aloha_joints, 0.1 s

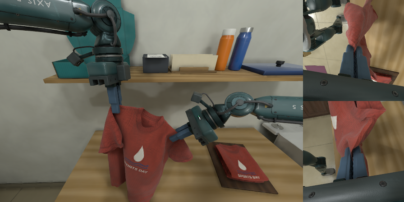R joints 118 56 -119 120 -44 36 -56, 407 -73 1155, 7 77 -63, 99 0 12, 3. L joints 144 22 -125 91 -32 89 127, 395 97 1275, -18 -5 -98, 96 -22 -16, 3. Torso joints 487. Base. Head 0 28. Camera 121 0 1443, 88 0 -47, 0 -100 0
[2.516, 0.388, -2.176, 1.592, -0.550, 1.547, 2.221, 0.03, 2.060, 0.974, -2.069, 2.086, -0.760, 0.625, -0.975, 0.02, 0.487, 0.000, 0.000, 0.000, 0.002, 0.490]

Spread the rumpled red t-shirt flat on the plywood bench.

[2.543, 0.452, -2.172, 1.679, -0.619, 1.447, 2.264, 0.05, 2.192, 0.948, -2.123, 2.113, -0.856, 0.639, -0.851, 0.00, 0.488, 0.000, 0.000, 0.000, 0.002, 0.490]
